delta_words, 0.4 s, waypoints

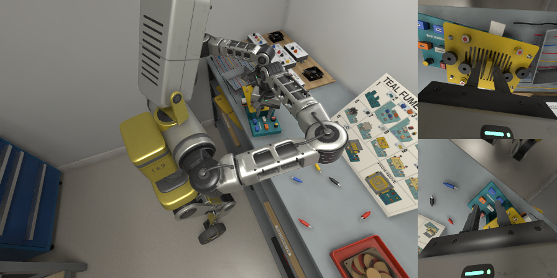R 162 642 532, 0 100 0, -91 0 41, 33. L 174 692 699, 0 100 0, -11 0 99, 28. Base. Camera 1640, -9 83 55, 99 10 0

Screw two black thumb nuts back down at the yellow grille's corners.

R right 0 L up 25 cw 6 B500500500
